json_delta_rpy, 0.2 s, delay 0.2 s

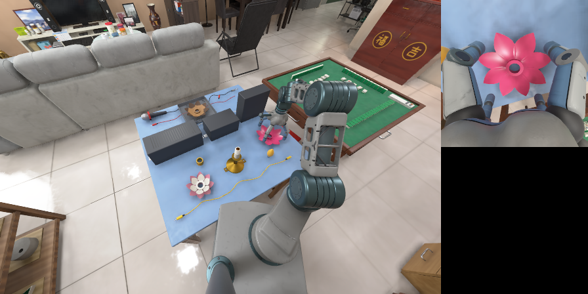R 628 -55 62, 0 0 -100, 85 -53 0, 148, tips 0 -84 157, 83 0 157, 0 83 157, -83 0 157. Base. Head 8 56. Camera 10 173 747, 55 8 -83, 14 -99 0

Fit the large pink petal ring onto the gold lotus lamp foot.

{"arm": {"position": {"x": 0.0, "y": -0.3, "z": -18.8}}}
